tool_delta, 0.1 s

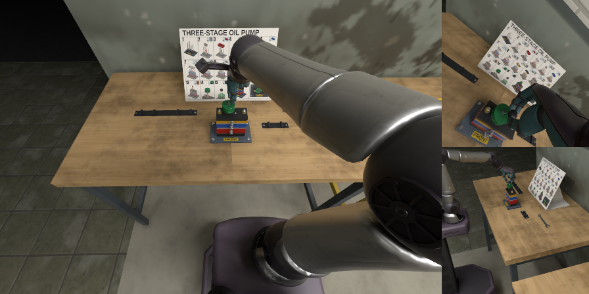R 41 399 488, 0 100 3, -2 -3 100, 12, tips 15 32 124, 23 59 125, 6 59 125, -10 42 56, -22 42 51. Camera 593, 0 82 57, 100 0 0

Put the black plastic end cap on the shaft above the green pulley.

R514502501500501500488t501512497i499495499m500493497r500500500l501499501
